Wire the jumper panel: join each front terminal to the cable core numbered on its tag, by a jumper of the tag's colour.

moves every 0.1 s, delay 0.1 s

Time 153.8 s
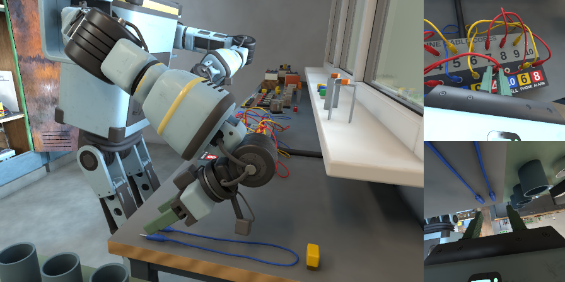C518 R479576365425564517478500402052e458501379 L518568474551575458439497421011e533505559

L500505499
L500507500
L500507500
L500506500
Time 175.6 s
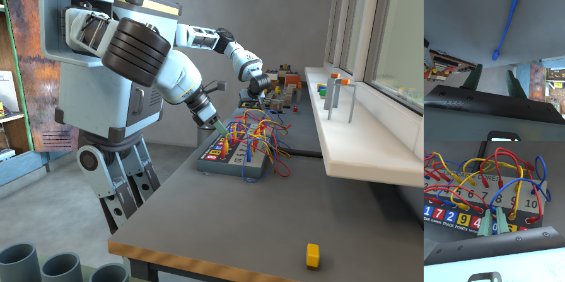C518 R518567465564577509514500401011e470504387 L544576622479564574404500473052e514496630

R500504501
R500505501
R500506500
R500506500e501501501
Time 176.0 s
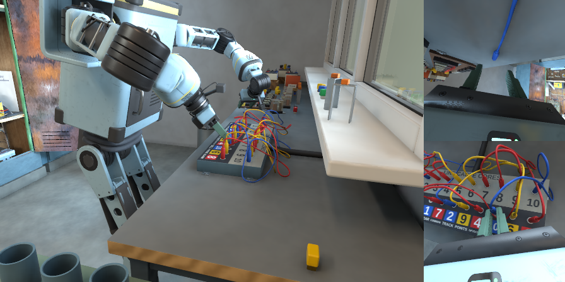C518 R517569465565575510514501401011e469506387 L544576622479565574404500473052e513496630

R500505500e501500501
hold
R500503500
hold
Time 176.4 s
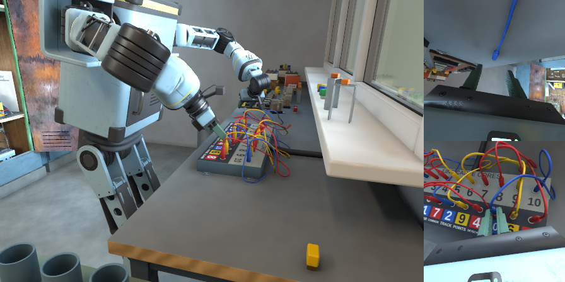C518 R517570465565575510514500401011e469506387 L544576622479565574404500473052e513496630

hold
R500508500 L501502500500500500467
R500513500500500502500 L502505500
R500515500 L503509500
R499516500500500503500 L503512500
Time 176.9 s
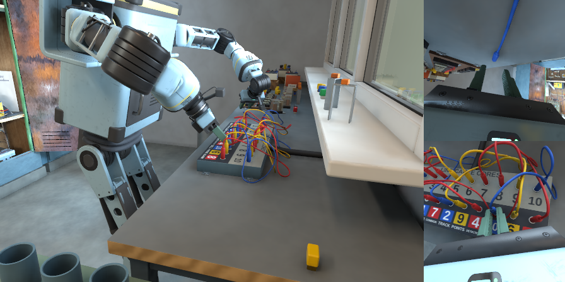C518 R517572465565575510514500401011e469507388 L545577622479564574404500473029e514497629

R499515500 L503513500
R499511500 L503512499
R499506500500500502500 L502510500
R500500500500500501500 L501507500
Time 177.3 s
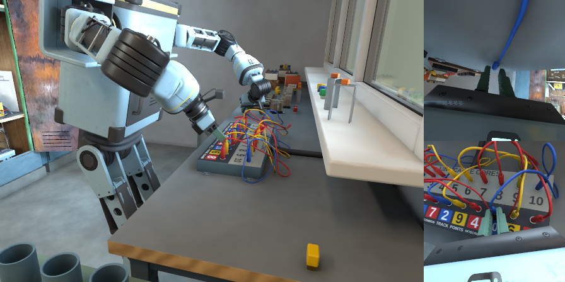C518 R517573465566575509514500401011e469508388 L545583622479564574404500473019e516499627

R500499500 L501503499
hold
hold
L500502499500501500481
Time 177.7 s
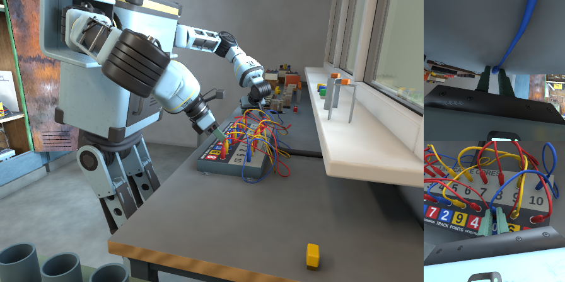C518 R517573465565575510514501401011e469509388 L545584623479564574404500473019e516500627

hold
hold
hold
hold
hold
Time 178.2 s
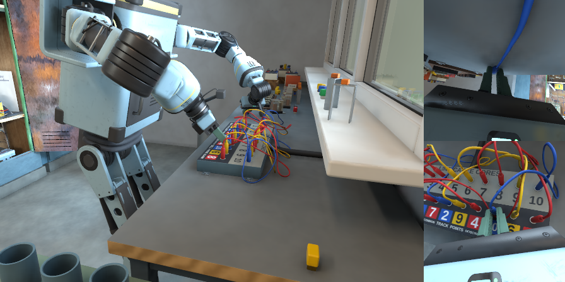C518 R517573465565576510514501401011e469508388 L546584622480564574404501473011e516500627

R500499500500500500513 L499497499499500500500
L499491498498499500500
L499478496496498497500
R499500500 L498466493493497495500
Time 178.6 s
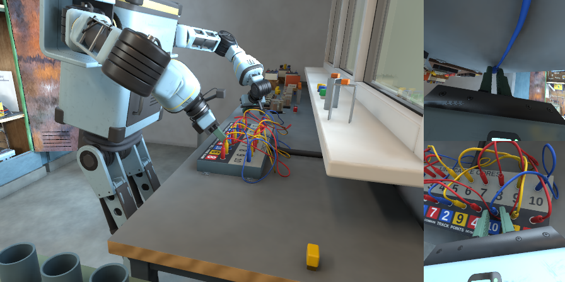C518 R518573465565575510514501401024e469508388 L546582622480565573404500473011e515499628

R497497500500500502500e503493500 L497458489489496493500
R494492499499500505500 L497454486487495493500
R493483498499501508500 L498453485487495492500e477482520
R493475496499503510500 L498455483487495491500
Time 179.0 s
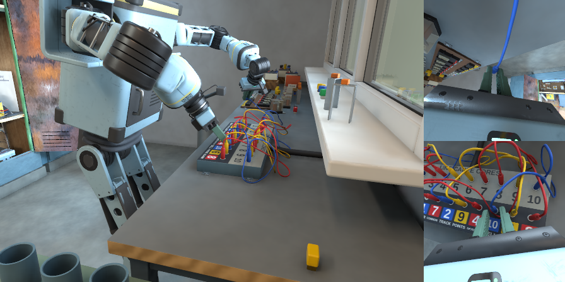C518 R516570465561579509514501401024e470505387 L545563617484579560406506466011e506492637

R499466494499506509500 L496464475487495491500
R506461493500508507517 L494476466486495492500
R515458491500509505500e503468501 L494486456486495491500
R521459488500511504500e503469502 L493493449486494491500
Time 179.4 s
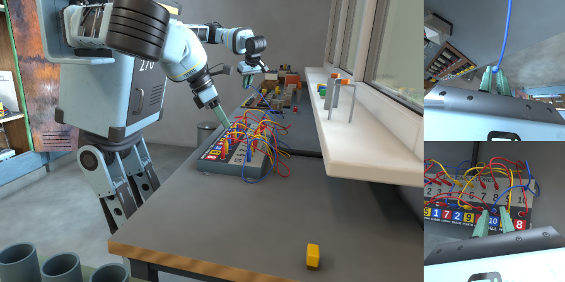C518 R517554462552585504504502400032e471494387 L543548605492591541410511458011e500487642

R528463486501511504500e502474503 L492497446486494491500
R532467483501511504500e501479503 L492497446486495491500
R534469481500511503500e503482505 L493497446486495491500
R535469481500511503500e505484507 L493497446486495491500e513494489
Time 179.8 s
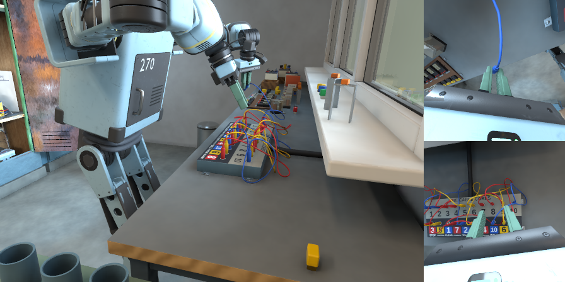C518 R529538456547588496488502401041e471482388 L539546582503598522416514448011e503486640

R536470481501511503500e507486509 L492498446485495491500e513494487
R536469481501511503500e508485511 L493497446485494490500
R535470481500511504500 L493497446486494491500
R535469481500511503500 L493497446486495491500
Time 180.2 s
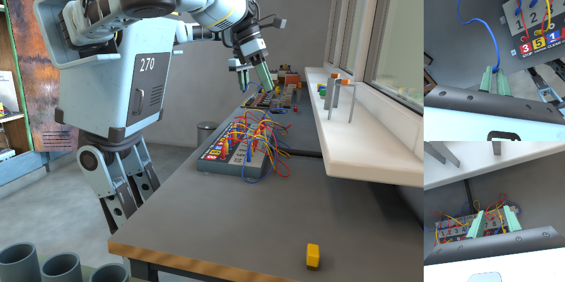C518 R544525447542590490471503404041e474475391 L536545558516599502422513438011e509484634

R536470481500511503500 L493497446486495490500
R536471481500511503500 L492497447485495490500
R535474482501511503500 L493498448485495490500e521502470
R535479482501510502500 L494501450486495490500e522504466
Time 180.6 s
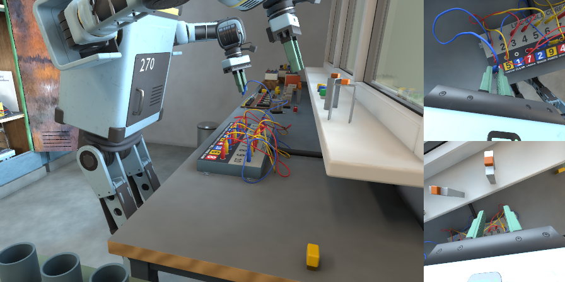C518 R560512439534593485456501410041e480470399 L532544535530594482429510430011e519484624

R534489482500509502500 L495513457487495491500
R532499482500507502500 L496525467487495491500
R528508484499505501500 L498536478487496491500
R523513486499503500500 L499541487488496492500
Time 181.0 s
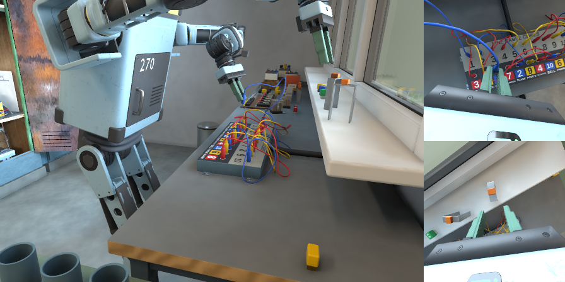C518 R574508432528594482446500416041e488469410 L530551517544584467436504424011e527490610

R516515489 L499540494492497494500e497535497
R510511493 L500533498496499497500
R505505496 L500523499
L500515501
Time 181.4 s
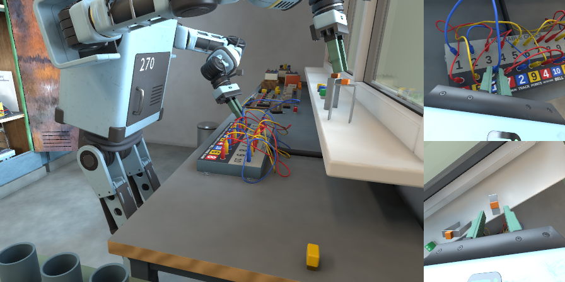C518 R580513428528594481444500417041e492473416 L530566514550577460438500421011e526505608

R500500500 L500507501
L500502501
hold
hold
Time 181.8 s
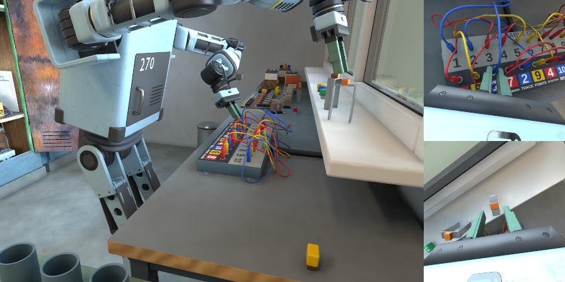C518 R580514428528594481444500417041e492473416 L530568515550577460438500421011e526508608

hold
hold
hold
hold
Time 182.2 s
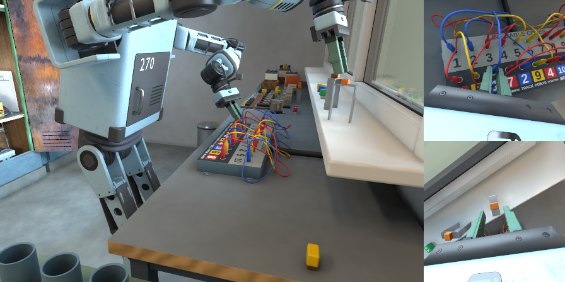C518 R580514428528594481444500417041e492473416 L530568515550577460438500421011e526507608

L500501500500500499500
L499503500499500498500
L499505500
L499506501
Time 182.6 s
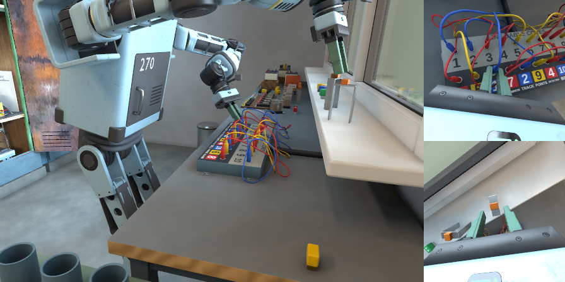C518 R580514428528594481444500417041e492473416 L529569515551576460438500421011e526508608

L500507501
L500507500
L500505500
hold
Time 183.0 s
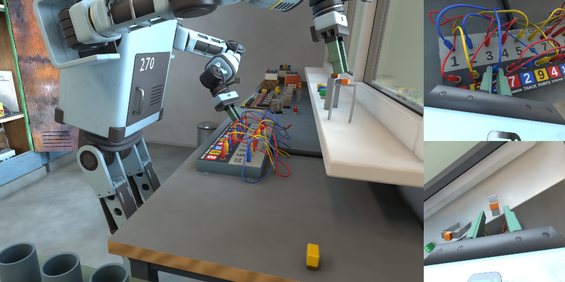C518 R580514428528594481444500417041e492473416 L529571515552575459438500421011e525510609

hold
L500508500
L500513501501500502500
L500514501e501503496
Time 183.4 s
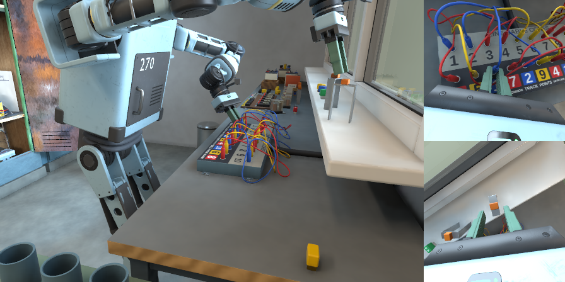C518 R580514428528594481444500417041e492473416 L529573515552575459438500421011e525511608

L500515501502500502500
L499512501
L499511501
L499506501501500502500
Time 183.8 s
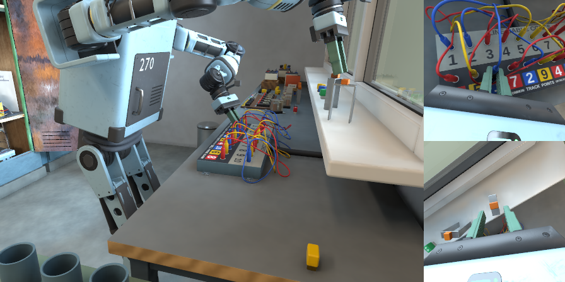C518 R580514428528594481444500417041e492473416 L529574515552575459438500421011e525511608

L500500501501500501500
L500499500
hold
hold
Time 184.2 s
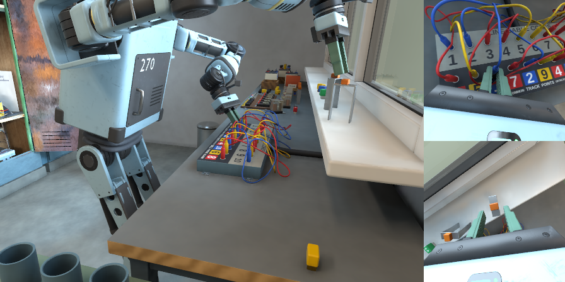C518 R580514428528594481444500417041e492474415 L529574515551576460438500421011e525512608

hold
L499499501500500500513
hold
hold
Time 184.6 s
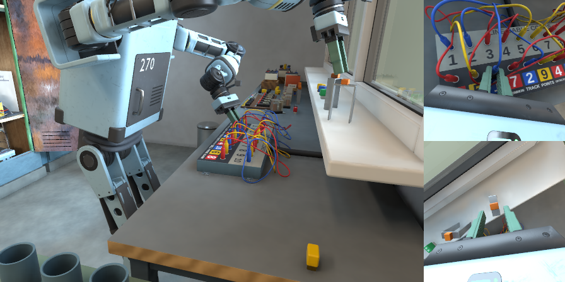C518 R580514428528594481444500417041e492473415 L529574515551576460438500421021e525511608

L500500500
L500500500
L499497501501500502500
L496492503503499504500
L494483504505499506500
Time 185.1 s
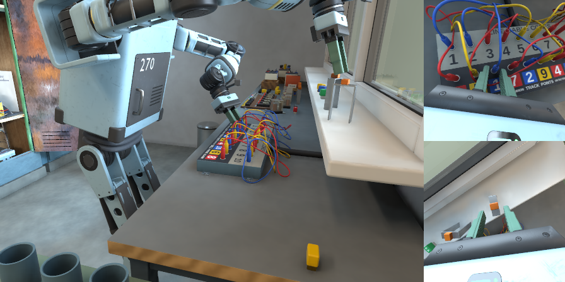C518 R580514428528594481444500417041e492473415 L529573515551576460438500421024e525511608

L495475505506498508500
L501466503505495508500e507470496
L507461500503493507517e507467494
Re500497501 L514459497502492506500
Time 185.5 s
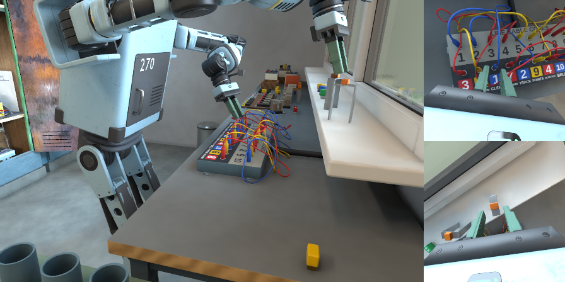C518 R580514428528594481444500417041e492473415 L528563517544584468441500419024e528501607

L521461495502491506500
L530466493502490505500
L537474492502490505500
L542477490502490505500
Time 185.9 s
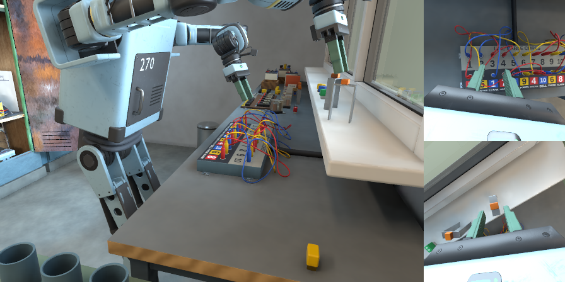C518 R580513428528594480444500417041e492472416 L537546515540588476453498412041e529489604

L543478490502491504500
L544479490502491504500
L544479490502491504500e505487478
L544479490501490504500e505487475
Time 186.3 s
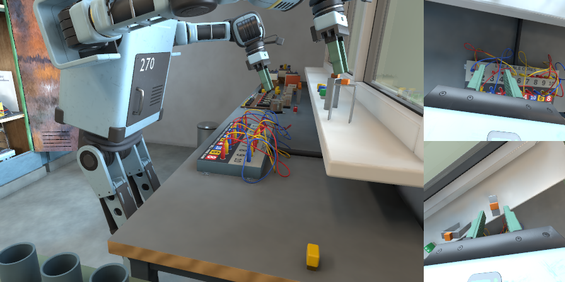C518 R580514428528594480444500417041e492473416 L555537511537592485466498406041e532485597

L544479490502490504500e504489472
L543482491502491504500e504492469
L542486491501492503500e503494468
L539495492501492503500e502499468
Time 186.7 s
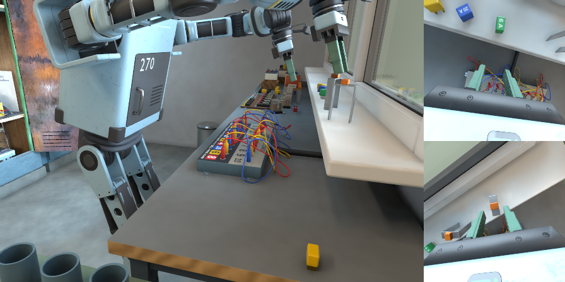C518 R580513428528594480444500417041e492472416 L574528506531595492479499402041e533480585

L536500493501493502500e501501468
L532508495501496501500e501506472
L527514496501498500500e501509478
L519514498500499500500e501508485
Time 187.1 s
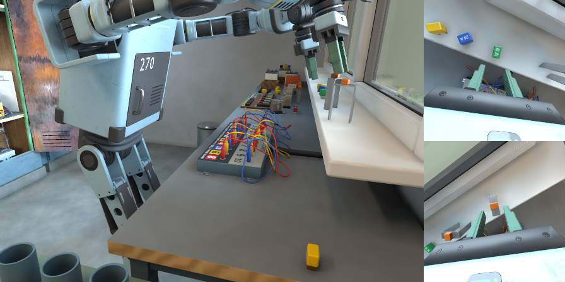C518 R580514428528594481444500417041e492472416 L590528503527596497489500401041e534480571

L512510499
L506504500
hold
L500501500
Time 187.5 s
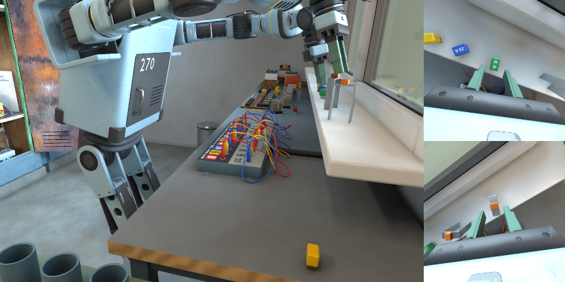C518 R580513428528594481444500417041e492472416 L595533503527596497490500401041e534483567

hold
R501501500500500500496 L501501500500500500496
R503504498 L503504500
R504509497500500500496 L505509499500500500497
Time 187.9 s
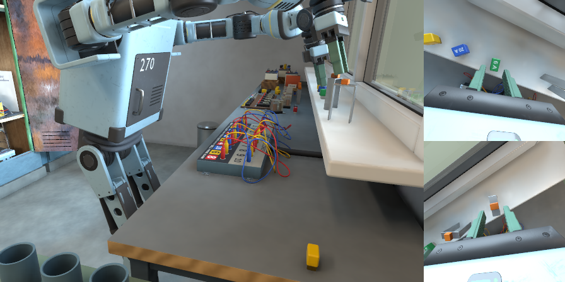C518 R581514427528594481444500417037e492473416 L596533503527596497489500401037e534483566

R506514496 L507514499
R507517496 L507517499
R506514497 L506514500
R503509498 L504509500
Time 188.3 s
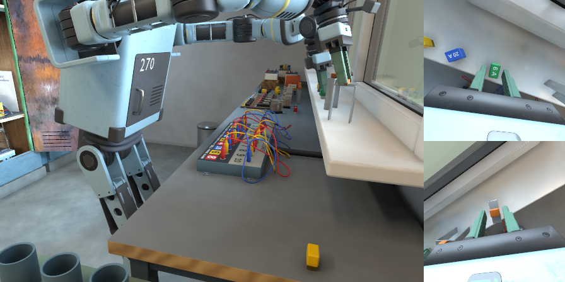C518 R583520426528594481444500417036e493476417 L598539502527596497489500401035e534486564

L501504500
hold
hold
R501501500501500500496 L500500500500500499496
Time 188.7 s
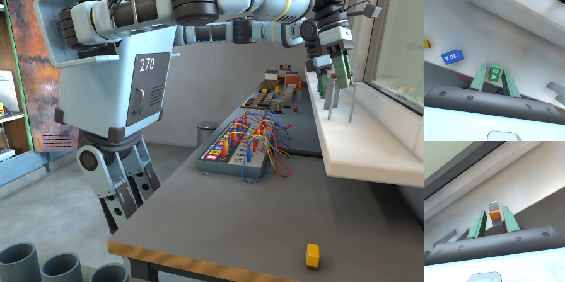C518 R583521425528594480444500417036e494477417 L599541502527596497489500401035e534487564

hold
R500500500500500500496 L500500500500500500496
hold
R500500500500500500496 L500500500500500500496
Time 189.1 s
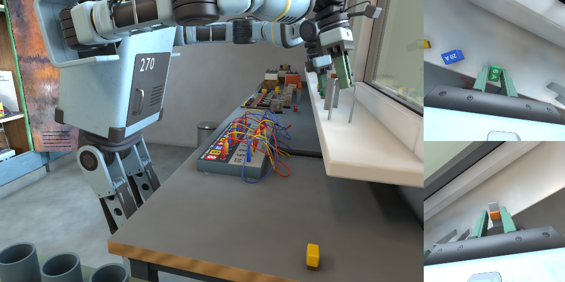C518 R584522425528594481444500417028e494477417 L599541502528596497489500401027e534487564

R500500500
R500500500500500500496 L500500500500500500496
hold
R500500500500500500496 L500500500500500500496
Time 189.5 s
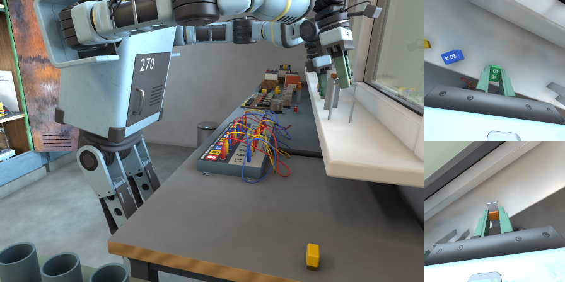C518 R584522425528594481444500417020e494477417 L599541502528596497489500401020e534487564

hold
R500500500500500500496 L500500500500500500496
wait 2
R500496500 L500495500
R498491500 L498490501
R490485500 L489486504
R479485499 L478487508
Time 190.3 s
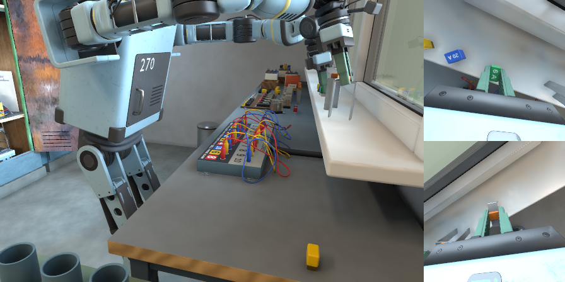C518 R583519425528594481444500417020e493477417 L598538502528596497489500401019e534486564

R466489498e478488467 L466491512e501491534
R456496498e472490461 L458499514e499493538
R454501497 L462509513
R458507498500500501500 L473517510
